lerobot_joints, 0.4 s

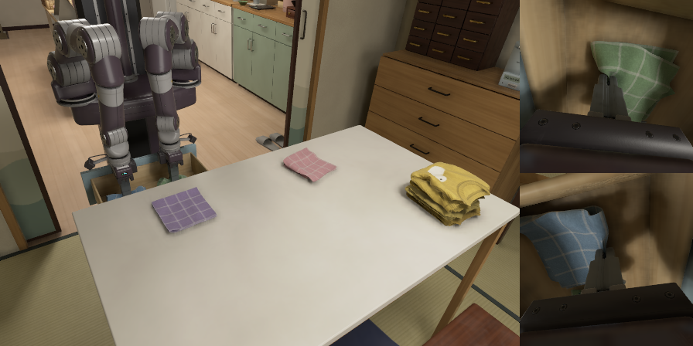R joints -13 46 26 122 0 -14 -77, 295 -135 685, -1 0 -100, -100 0 1, 3. L joints -34 45 29 115 0 -9 -56, 285 37 684, 1 0 -100, 100 1 1, 3. Torso joints 631. Base. Camera 1327 -280 1420, -69 46 -56, 53 85 4
{"right_j1.pos": -13.1, "right_j2.pos": 46.0, "right_j3.pos": 26.0, "right_j4.pos": 122.4, "right_j5.pos": -0.1, "right_j6.pos": -14.0, "right_j7.pos": -77.0, "right_grip.pos": 3, "left_j1.pos": -34.1, "left_j2.pos": 44.5, "left_j3.pos": 28.5, "left_j4.pos": 115.3, "left_j5.pos": 0.4, "left_j6.pos": -8.9, "left_j7.pos": -55.8, "left_grip.pos": 3, "t1.pos": 630.7, "forward.pos": 0.0, "left.pos": 0.0, "turn_left.pos": 0.0}

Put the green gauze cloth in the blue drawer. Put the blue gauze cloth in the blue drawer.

{"right_j1.pos": -13.3, "right_j2.pos": 48.0, "right_j3.pos": 24.3, "right_j4.pos": 123.7, "right_j5.pos": -0.2, "right_j6.pos": -15.5, "right_j7.pos": -76.7, "right_grip.pos": 3, "left_j1.pos": -34.5, "left_j2.pos": 44.9, "left_j3.pos": 29.0, "left_j4.pos": 115.3, "left_j5.pos": 0.0, "left_j6.pos": -9.8, "left_j7.pos": -55.1, "left_grip.pos": 0, "t1.pos": 630.7, "forward.pos": -0.1, "left.pos": 0.1, "turn_left.pos": 0.0}
